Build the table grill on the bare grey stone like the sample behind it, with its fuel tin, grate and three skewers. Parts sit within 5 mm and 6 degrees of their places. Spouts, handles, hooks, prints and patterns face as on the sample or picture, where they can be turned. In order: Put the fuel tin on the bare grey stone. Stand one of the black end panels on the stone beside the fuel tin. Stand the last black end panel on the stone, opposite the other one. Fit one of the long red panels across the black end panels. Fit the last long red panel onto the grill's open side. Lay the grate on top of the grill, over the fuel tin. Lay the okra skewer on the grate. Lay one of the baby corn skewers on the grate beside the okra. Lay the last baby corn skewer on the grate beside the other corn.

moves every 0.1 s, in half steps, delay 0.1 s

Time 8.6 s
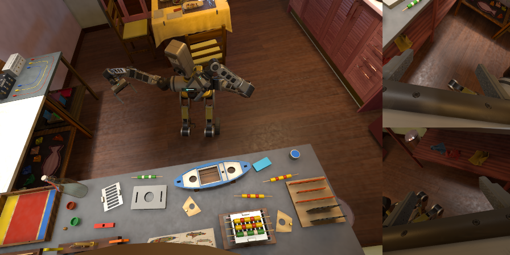C558 R354747471557561445425510434110e334762554 L466724448430564469456495590110e553742460

hold
R500496500 L500496500
R500488500e500488500 L500488500e500488500
R500478500e500476502 L500478500e502476500
R500466500e500464502 L500466500e502464500
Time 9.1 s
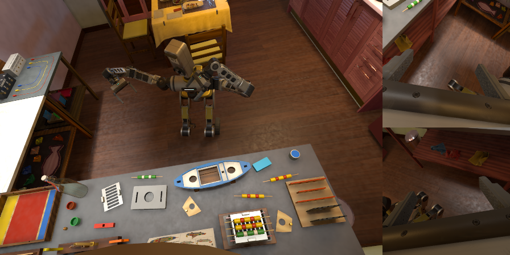C558 R354745471557561445425510434110e334761554 L466722448430564469456495590110e552741460

R500456500e500456500 L500456500e500458500
R500448500e498454494 L500448500e496452500
R500446500e498456492 L500448500e494452500
R500456500e500460498 L500456500e498458500
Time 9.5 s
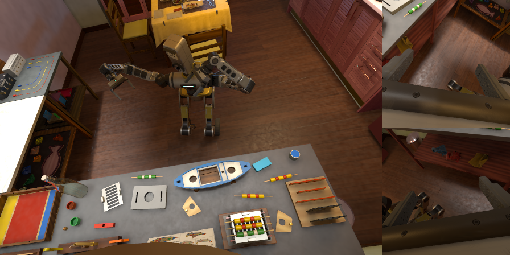C558 R354735471557561445425509434110e333752553 L466712448430564469456495590110e552732460

R500462500e500462500 L500462500e500460500
R500460500e500460500 L500460500e502460500
R500458500e500458500 L500458500e500458500
R500458500e500458500 L500458500e500458500
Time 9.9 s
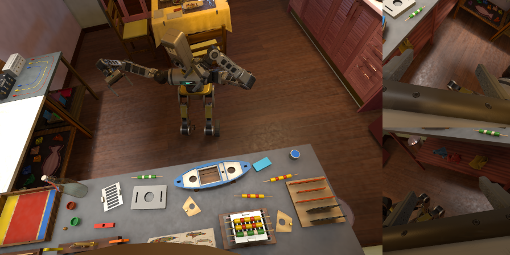C558 R354726471557561445425510434110e333743553 L466702448430564469456495590110e552723460

R500458500e500458500 L500458500e500458500
R500460500e500458500 L500460500e500458500
R500460500e500458502 L500460500e500460500
R500458500e500458500 L500460500e500460500
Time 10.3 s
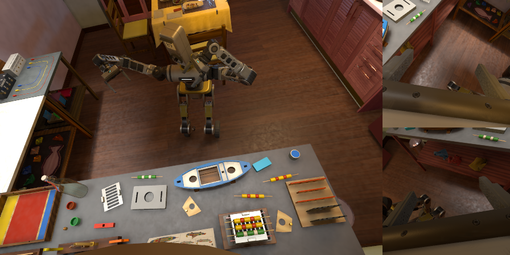C558 R354716471557561445425510434110e333734553 L466693448430564469456495590110e552713460

R500460498e500460500 L500460500e500460500
R500462498e500460500 L500460500e500460500
R500462500e500460502 L500462500e502460500
R500462502e502458504 L500462500e502460500
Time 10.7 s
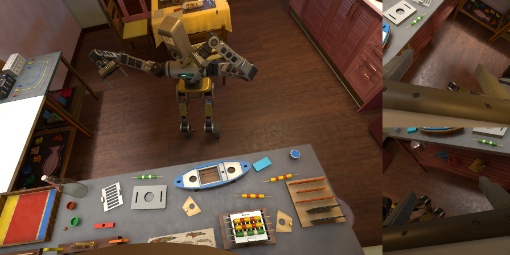C558 R354708471557561445425510434110e333725553 L466684448430564469456495590110e552705460

R500468500e502460508 L500468500e504464500
R500478500e502470506 L500480500e504474500
R500490500e502486506 L500490500
hold
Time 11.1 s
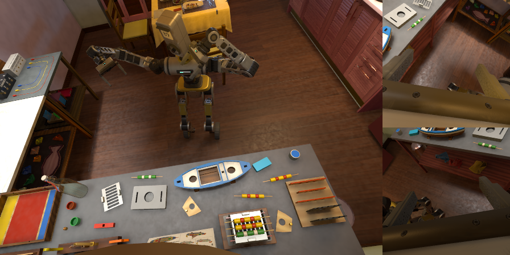C558 R354702471557561445425510434110e334717554 L466679448430564469456495590110e553697460

hold
R514512486 L518514490500490500500
R528526468500498502493 L538532479500480498500
R543542449500496502500 L558546469502470496500
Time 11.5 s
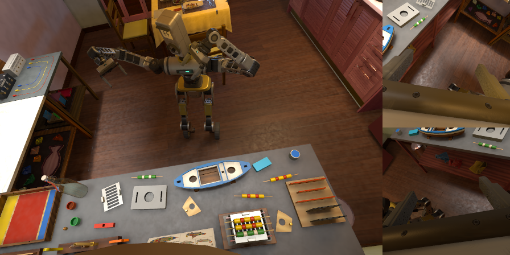C558 R356704469557561445426509434107e334716554 L469681447432564466452495587110e554698461

R551552437500496504496 L565552463502464496500
R557558435500496504500 L569554463500464496500
R559558435500494502496 L569556465500464496500
R563558435500494502500 L567554465502464498500
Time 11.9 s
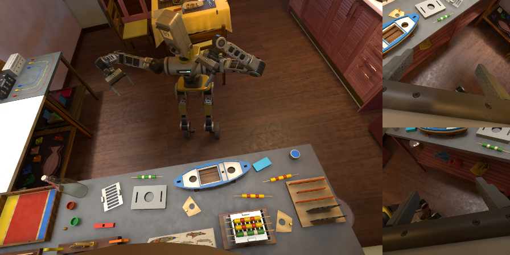C558 R368715456557563447428508431095e331718548 L483692439444566450431496572110e564705467

R563558437500496504496 L564552467502466498500
R567556439500496504500 L560550469502468496500
R569554441500496502496 L560546471502470496500
R569556443500496502500 L564550469502468496500
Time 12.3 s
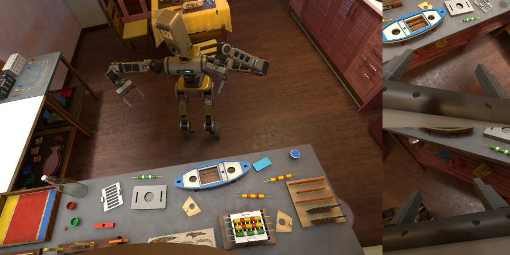C558 R382728442558564450430506428087e327727531 L497704432460568438415497552110e573712474

R571556445500496504500 L568554469504464498500
R575556449500496504500 L564550471504466498500
R577556451498496504500 L558546473502470498500
R577556453498496504500 L560546473502468498500
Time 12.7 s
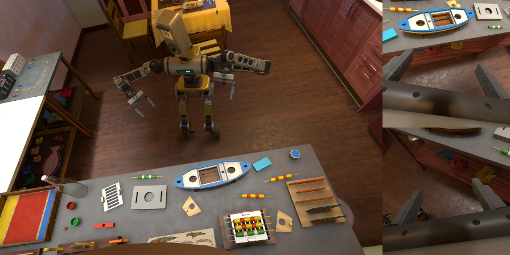C558 R398740430558566452433505426087e329740509 L511715426477570432404498529110e578718481

R579554455500496502500 L566550471502466498500
R579554457500496502500 L570554469504464498500
R581556461500496504500 L572556469504464498500
R583556465500496504500 L572556471504464498500
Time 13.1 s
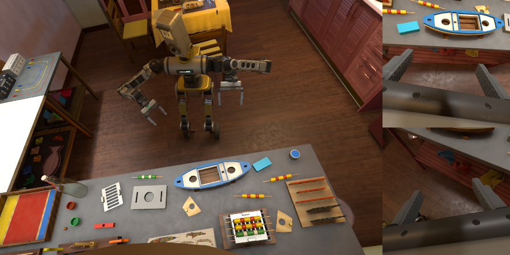C558 R416753421558567453435503424087e337749493 L525726419496572430400498504110e581723487

R586556467500496504500 L568554473502464498500
R586556469500496502500 L554542477502470498500
R586554473498496502500 L540530483502480498500
R582554475498496502500 L520516492500490500500
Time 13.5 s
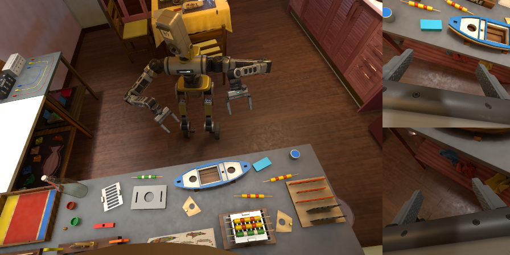C558 R435765414558568456438502422087e349756479 L538737414514573433402500480110e583726491

R578550477500496504500 L506506498500496500500
R562540483
R542526487500498500500
R520512494
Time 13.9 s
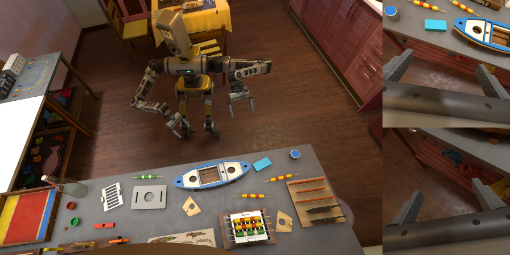C558 R450775409557570457440500420087e362762471 L540738413516573434403500476110e583726491

hold
hold
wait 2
B500500502
B500500509
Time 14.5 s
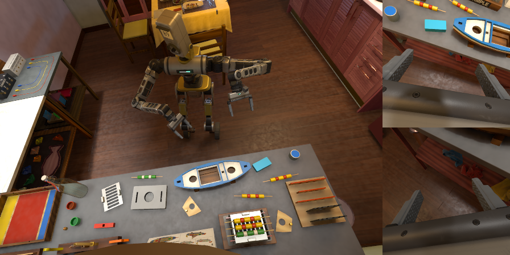C558 R452776409558569457440500420087e364762470 L540738413516573434403500477110e583726491

B500500518
B500500528
R502502500 L502500502 B500500537
B500500546
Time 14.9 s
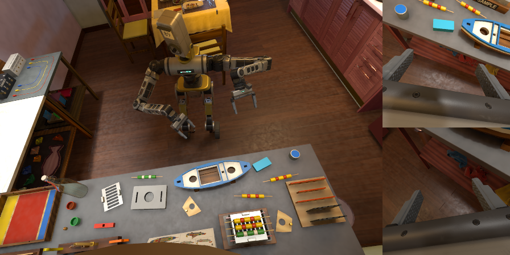C558 R460776409561569461445500416087e367762465 L548738419520573435404500470110e585726497

R502500502 B500500554
L502500500 B500500561
B500500567
R502500500 L502500502 B500500571
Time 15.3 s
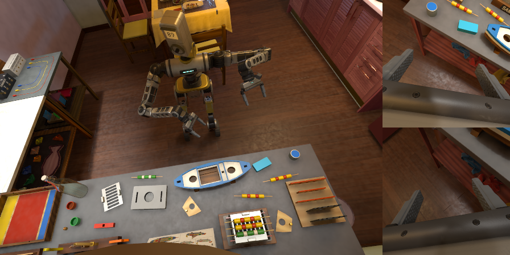C558 R481776411566569472460500408087e379762452 L566738436531573439411500455110e589726518

B500500575
B500500578
B500500580
B500500581
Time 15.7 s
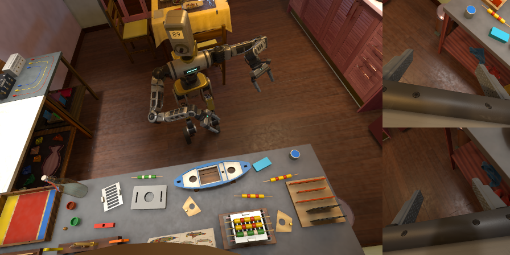C558 R508776420571569488483500402087e399762436 L585738464544573448424500435110e588726549

B500500580
B500500577
B500500574
B500500570
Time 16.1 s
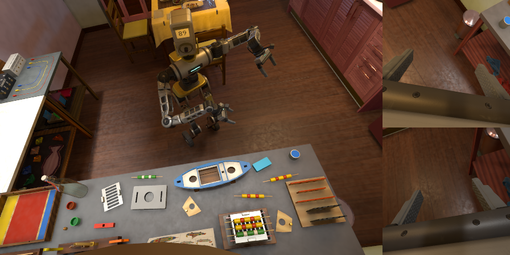C558 R534776435572569505507500400087e424762425 L598738496555573460441500419110e580726580

B500500565
B500500558
L500500498 B500500551
B500500543
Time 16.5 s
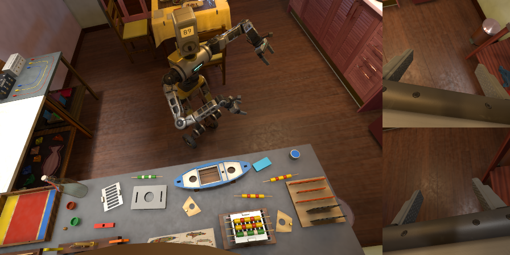C558 R551776451569569519526500403087e446762420 L602738523562573471458500409110e568726603

R498500498 B500500535
B500500525
L500500498 B500500515
R500500498 L500500496 B501500506
